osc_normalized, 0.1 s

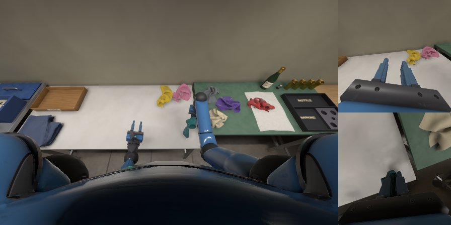R 495 -186 175, -10 3 -99, -24 -97 0, 15. L 407 212 264, 99 4 -16, -1 -95 -30, 35. Base. Head 0 60. Camera 97 0 950, 50 0 -87, 0 -100 0

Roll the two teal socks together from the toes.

[0.000, 0.032, -0.023, 0.000, 0.000, 0.000, 0.79, 0.008, 0.015, -0.002, -0.113, -0.007, 0.037, 0.24, 0.000, 0.000, 0.000, 0.000, 0.000]
